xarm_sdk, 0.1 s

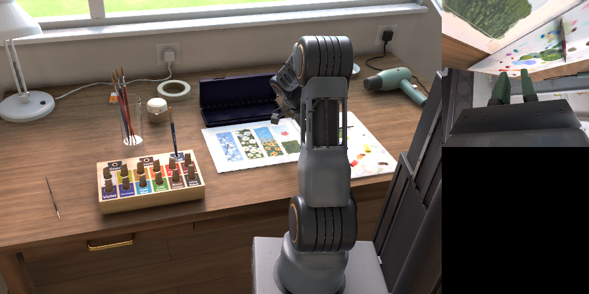R -17 -426 64, -60 11 -79, -16 -99 -1, 22. Base. Camera 256 614 794, 1 -79 -61, -100 -3 3
arm.set_servo_cartesian([-17.1, -426.2, 63.7, -179.3, 37.6, -8.7])
arm.set_gripper_position(202)
base.move(0.0, 0.0, 0.0)

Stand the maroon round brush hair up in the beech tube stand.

arm.set_servo_cartesian([-35.6, -479.1, 57.9, -179.4, 42.3, 7.2])
